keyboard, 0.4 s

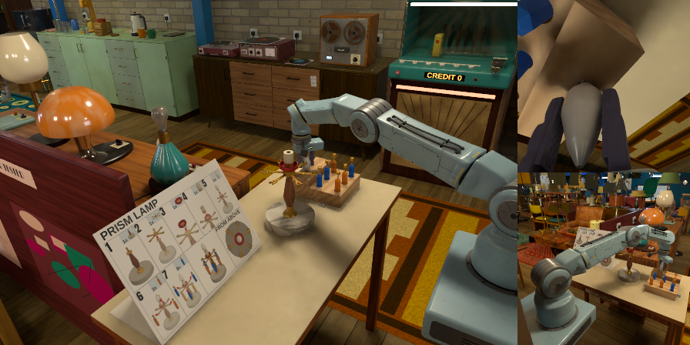R 120 648 1265, 1 100 0, -98 1 -22, 33. Camera 760, -3 47 88, 100 6 0

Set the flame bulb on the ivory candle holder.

> r26 s2 q2 x1
